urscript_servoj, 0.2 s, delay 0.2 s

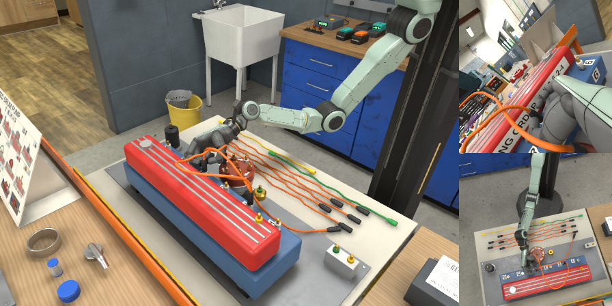R joints -2 33 77 37 -50 51, 855 186 966, 32 90 -30, 90 -38 -19, 12, tips 22 34 128, 23 78 130, 8 52 89, -14 48 80. Torso joints 568. Base. Camera 982 1008 1618, -20 -78 -59, -97 25 -1
servoj([-0.0379, 0.5683, 1.3512, 0.6455, -0.8684, 0.8961])
rq_move(229)
set_thumb([0.022, 0.034, 0.128])
set_index([0.023, 0.078, 0.130])
set_middle([0.008, 0.052, 0.089])
set_ring([-0.014, 0.048, 0.080])
set_torso([0.568])
set_base([0.000, 0.000, 0.0000])

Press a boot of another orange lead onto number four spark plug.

servoj([0.0866, 0.5563, 1.5161, 0.7330, -1.1006, 0.7781])
set_thumb([0.025, 0.034, 0.129])
set_middle([0.007, 0.052, 0.090])
set_base([0.000, 0.000, 0.0006])
